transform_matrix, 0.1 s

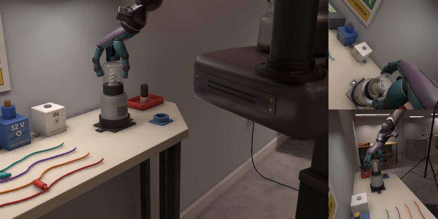R 574 146 162, -1 -1 -100, 79 61 -1, 64, tips 15 7 124, 24 86 125, 6 86 126, -10 40 66, -21 39 60. Camera -376 526 386, 82 -48 -31, -50 -86 0
matrix: -0.614 0.790 -0.007 0.574 0.790 0.613 -0.013 0.146 -0.006 -0.013 -1.000 0.162; gripper: 0.064; thumb: 0.015 0.007 0.124; index: 0.024 0.086 0.125; middle: 0.006 0.086 0.126; ring: -0.010 0.040 0.066; little: -0.021 0.039 0.060

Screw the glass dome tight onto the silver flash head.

matrix: -0.810 0.586 -0.001 0.576 0.586 0.810 -0.002 0.144 0.000 -0.002 -1.000 0.167; thumb: 0.015 0.006 0.124
